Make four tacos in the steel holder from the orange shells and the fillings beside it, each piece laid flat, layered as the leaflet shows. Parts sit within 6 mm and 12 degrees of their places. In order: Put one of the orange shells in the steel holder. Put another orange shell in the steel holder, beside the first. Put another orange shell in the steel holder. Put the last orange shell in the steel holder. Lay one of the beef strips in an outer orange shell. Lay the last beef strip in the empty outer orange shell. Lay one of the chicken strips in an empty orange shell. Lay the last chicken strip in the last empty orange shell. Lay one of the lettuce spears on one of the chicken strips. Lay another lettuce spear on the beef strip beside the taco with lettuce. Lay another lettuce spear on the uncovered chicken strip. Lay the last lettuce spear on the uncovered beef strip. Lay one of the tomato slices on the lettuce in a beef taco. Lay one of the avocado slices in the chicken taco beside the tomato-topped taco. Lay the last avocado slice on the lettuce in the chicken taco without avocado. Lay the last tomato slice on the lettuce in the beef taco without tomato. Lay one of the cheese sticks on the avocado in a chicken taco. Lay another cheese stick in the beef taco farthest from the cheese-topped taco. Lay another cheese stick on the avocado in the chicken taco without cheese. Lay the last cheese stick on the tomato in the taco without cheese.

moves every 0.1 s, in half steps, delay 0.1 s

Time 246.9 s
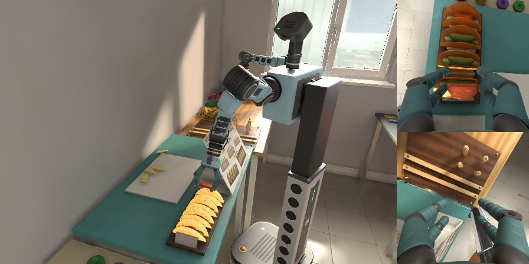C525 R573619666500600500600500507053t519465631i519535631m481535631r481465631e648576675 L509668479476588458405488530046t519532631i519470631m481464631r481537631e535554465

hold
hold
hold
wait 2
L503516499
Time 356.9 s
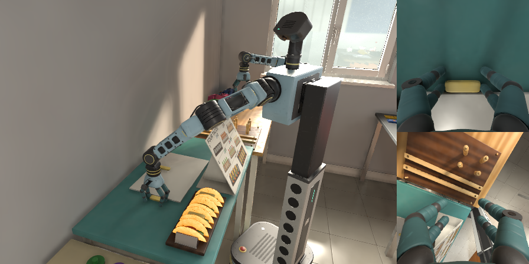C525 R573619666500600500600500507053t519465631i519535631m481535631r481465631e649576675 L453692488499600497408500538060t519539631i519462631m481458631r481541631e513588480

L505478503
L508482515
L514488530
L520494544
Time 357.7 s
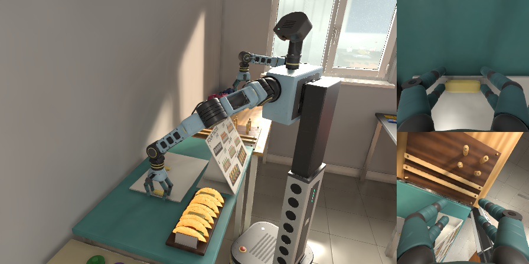C525 R573619667500600500600500507053t519465631i519535631m481535631r481465631e649576675 L457689497498600496408500538060t519539631i519462631m481458631r481541631e513585478

L508504515
hold
hold
hold
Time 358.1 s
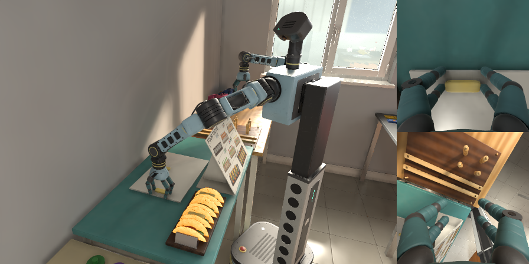C525 R573619666500600500600500507053t519465631i519535631m481535631r481465631e648576675 L457690499499600497408500538060t519539631i519462631m481458631r481541631e513586479

hold
L494498504497502501500
L484496510494508504500
L465496520488514505500
L451494526484522510500
L441494533481526511500e475526545
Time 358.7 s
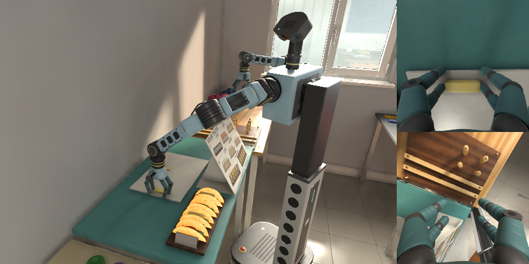C525 R573619666500600500600500507053t519465631i519535631m481535631r481465631e649576675 L454690500497600493409500542060t519539631i519462631m481458631r481541631e511589482

L435494534480530512500
L434494533479532514500
L433494531479536514500
L434494529481536515500
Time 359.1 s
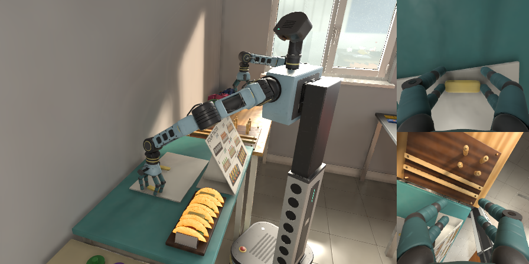C525 R573619666500600500600500507053t519465631i519535631m481535631r481465631e648576675 L444689505490598484417500556060t519539631i519462631m481458631r481541631e507593489

L434494527484538514500
L436494524486540515500
L438496520488542514500
L442496517488544514500
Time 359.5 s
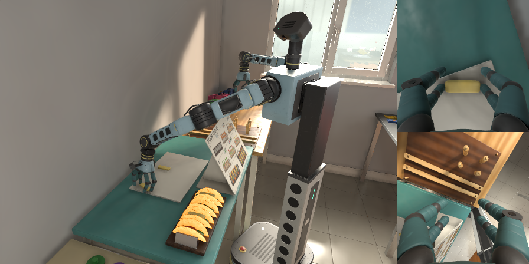C525 R573619666500600500600500507053t519465631i519535631m481535631r481465631e649576675 L433689509479596479430500572060t519539631i519462631m481458631r481541631e505596496

L444496514490544515500
L447496511493544514500
L449496508494542512500
L460496504495534509500
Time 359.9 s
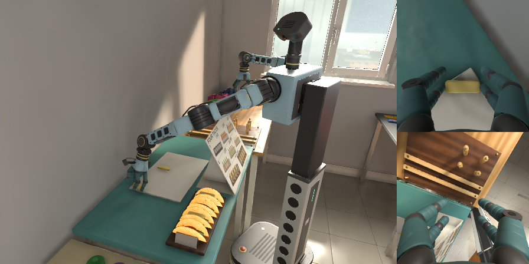C525 R573619666500600500600500507053t519465631i519535631m481535631r481465631e649576675 L424688511468593481449500586060t519539631i519462631m481458631r481541631e504599501

L472496502496526507500
L486498502
hold
hold
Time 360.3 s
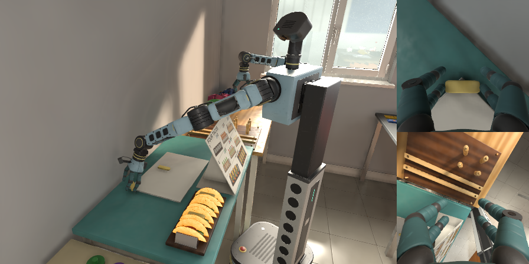C525 R573619666500600500600500507053t519465631i519535631m481535631r481465631e649576675 L419688512463592484461500592060t519539631i519462631m481458631r481541631e504600503

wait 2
L503500499
L503504499
L503506499
L503506499
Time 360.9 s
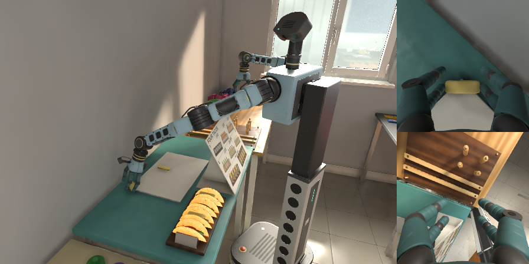C525 R573619667500600500600500507053t519465631i519535631m481535631r481465631e649576675 L419689512463591484461500592060t519539631i519462631m481458631r481541631e504600503

hold
L503504499
hold
hold
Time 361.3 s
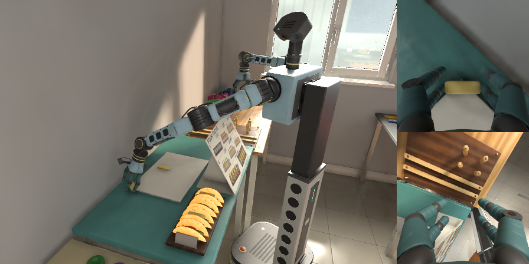C525 R573619666500600500600500507053t519465631i519535631m481535631r481465631e649576675 L419689512463591484461500592060t519539631i519462631m481458631r481541631e504601504

hold
L503484499
L504464500
L508426497
L517396493502496501500
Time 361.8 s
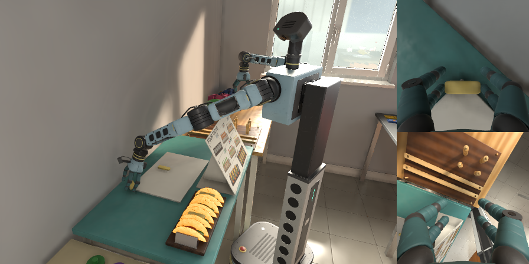C525 R573619667500600500600500507053t519465631i519535631m481535631r481465631e649576675 L419686512463591484461500592060t519539631i519462631m481458631r481541631e504598501

L542382479502490501500
L568386463500482500500
L597414446500474500500
L617444434501468498500
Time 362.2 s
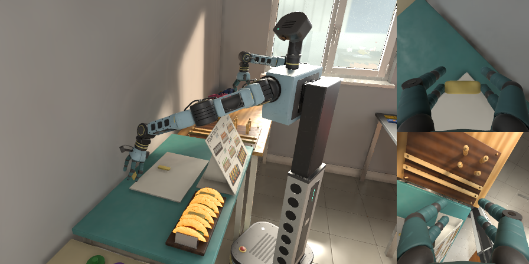C525 R573619666500600500600500507053t519465631i519535631m481535631r481465631e649576675 L427669507463591481455500589060t519539631i519462631m481458631r481541631e509586485

L628472429501464498500
L635490425501462498500
L639500425499460497500
L639504425499460497500e565452443
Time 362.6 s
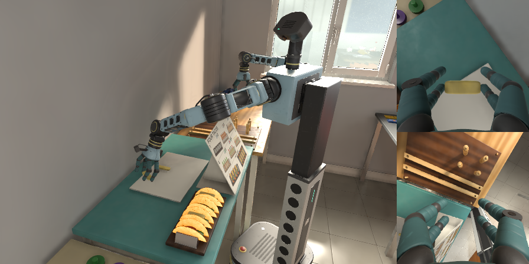C525 R573619666500600500600500507053t519465631i519535631m481535631r481465631e648576675 L446666496467591475438499579060t519539631i519462631m481458631r481541631e519577472

L639504425499460497500e566454450
L639506425501460498500e567452456
L639506425501460498500e570456459
L639506425501460498500
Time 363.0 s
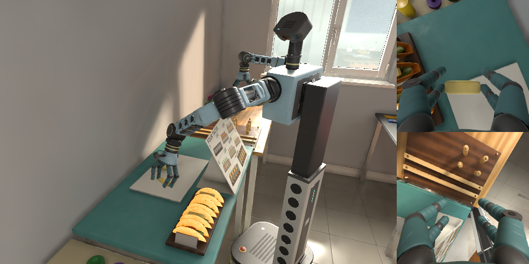C525 R573619666500600500600500507053t519465631i519535631m481535631r481465631e648576675 L467667484472591469424499564060t519539631i519462631m481458631r481541631e530569464

L639504425499462497500
L639504425499462497500
L637504426501462498500
L629504431501464498500e568460485
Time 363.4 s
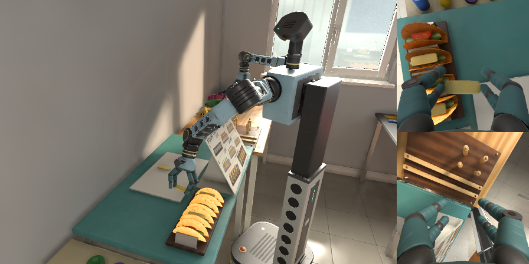C525 R573619666500600500600500507053t519465631i519535631m481535631r481465631e648576675 L488668473480591464412499548060t519539631i519462631m481458631r481541631e541562460

L607504444501470498500e557470489
L579502459499478497500
L548502475501486498500
hold
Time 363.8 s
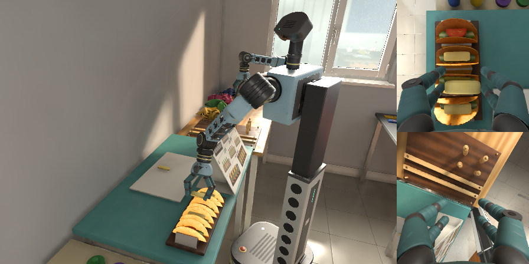C525 R573619666500600500600500507053t519465631i519535631m481535631r481465631e648576675 L502668465485591462407499536060t519539631i519462631m481458631r481541631e549558458

hold
hold
hold
hold
L504508500
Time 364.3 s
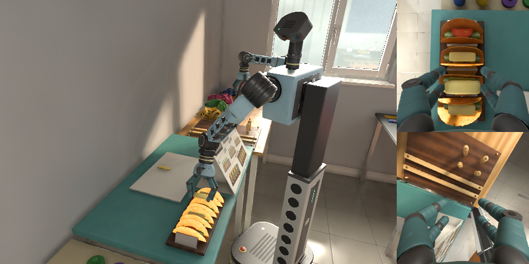C525 R573619666500600500600500507053t519465631i519535631m481535631r481465631e648576675 L503668465486591462406500534060t519539631i519462631m481458631r481541631e549557458

L504522500
L504540500
L503554499
L503552499
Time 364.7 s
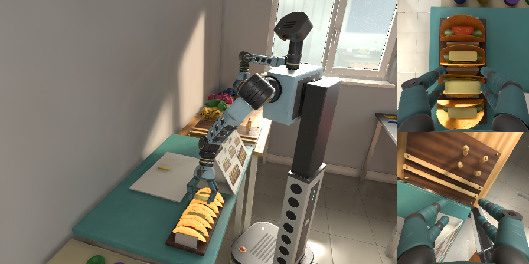C525 R573619667500600500600500507053t519465631i519535631m481535631r481465631e648576675 L504673465486591462406500534060t519539631i519462631m481458631r481541631e546560458

L503542499
L503526499
hold
hold
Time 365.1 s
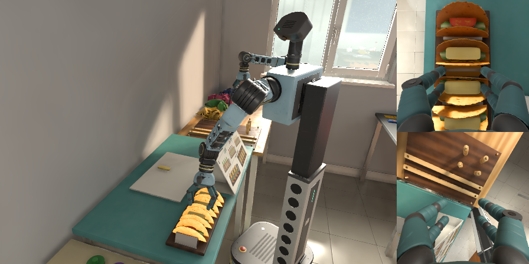C525 R573619666500600500600500507053t519465631i519535631m481535631r481465631e648576675 L504679464486591462406500534060t519539631i519462631m481458631r481541631e542564459

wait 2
Lt500501500i500499500m500502500r500498500
Lt500504500i500495500m500499500r500502500
Lt500508500i500491500m500495500r500505500
Lt500508500i500491500m500494500r500506500
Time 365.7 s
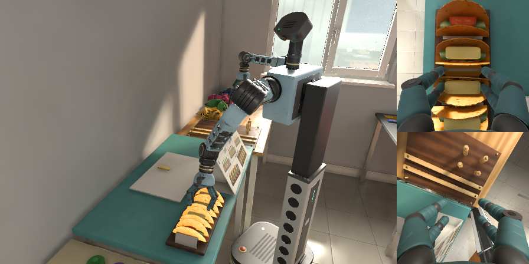C525 R573619666500600500600500507053t519465631i519535631m481535631r481465631e648576675 L504679465486591462406500534068t519543631i519459631m481456631r481543631e542564459

Lr500505500
hold
Li500498500m500499500
hold
L502490501
L502476501
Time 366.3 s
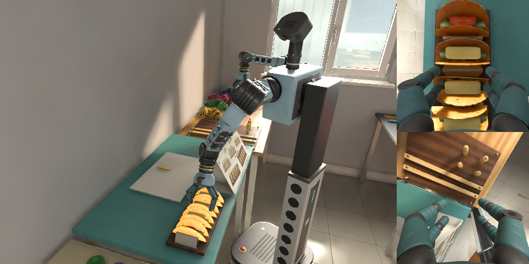C525 R573619666500600500600500507053t519465631i519535631m481535631r481465631e648576675 L504679465486591462406500534079t519548631i519452631m481452631r481548631e542564459

L499450506
L491420513
L471416535501500498500e530470498
L445436564504502497500e495500502
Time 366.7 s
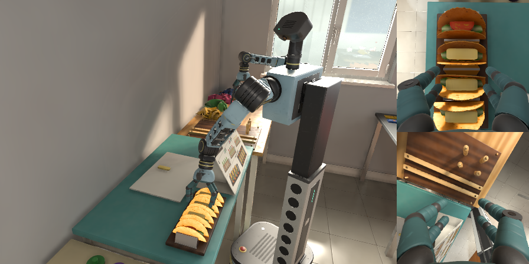C525 R573619666500600500600500507053t519465631i519535631m481535631r481465631e648576675 L503671466486591462406500534079t519548631i519452631m481452631r481548631e547559459

L422468591506502496500
L407492608508502497500
L402504614508502497500
L403506619510502498500
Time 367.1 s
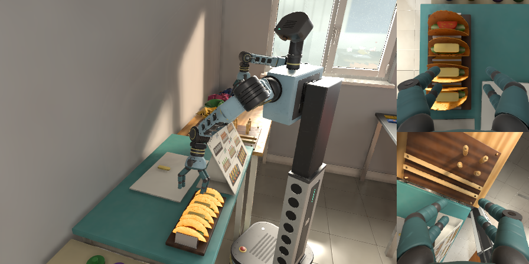C525 R573619667500600500600500507053t519465631i519535631m481535631r481465631e648576675 L491666479487593465406500535079t519548631i519452631m481452631r481548631e538564461

L411506623510502498500
L418506626510502498500
L425506630510502498500
L429508635510504498500
